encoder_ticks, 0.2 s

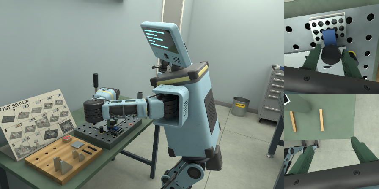R joints 106 94 -72 128 95 -94 26, 346 -436 207, 14 2 -99, 14 -99 0, 81. L joints 104 36 -93 112 82 -86 -127, 431 130 73, 0 0 -100, 40 92 0, 45. Torso joints 456. Base. Camera -216 1086 719, 40 -85 -35, -89 -45 6
3253,3118,1231,3501,3131,984,2342,81,3229,2453,989,3323,2986,1073,608,45,456,0,0,2048

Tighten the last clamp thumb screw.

3254,3118,1232,3501,3132,983,2342,81,3225,2454,996,3324,2984,1068,909,45,456,0,0,2048
